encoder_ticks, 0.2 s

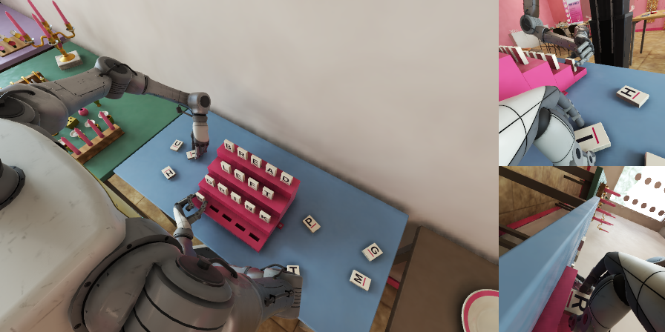R joints 22 21 -108 95 -75 -68 31, 314 81 47, 97 2 -24, 0 100 7, 24, tips 14 23 134, 16 78 136, 7 48 68, -11 47 61. L joints 58 45 -100 56 -49 76 70, 489 275 21, -32 20 -93, 53 85 0, 28, tips 13 -20 134, 16 -80 135, 7 -47 80, -11 -44 71. Torso joints 811. Base. Camera 133 -308 852, 44 33 -83, 58 -81 -2
2293,2284,821,3125,1194,1273,2406,24,14,23,134,16,78,136,7,48,68,-11,47,61,2703,2561,914,2686,1489,2916,2849,28,13,-20,134,16,-80,135,7,-47,80,-11,-44,71,811,0,0,2048

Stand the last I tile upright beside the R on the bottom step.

2293,2284,821,3124,1194,1273,2406,24,14,22,134,16,78,136,7,48,68,-11,46,61,2698,2553,914,2673,1489,2916,2841,18,15,-28,134,16,-76,135,7,-47,80,-11,-44,72,811,0,0,2048
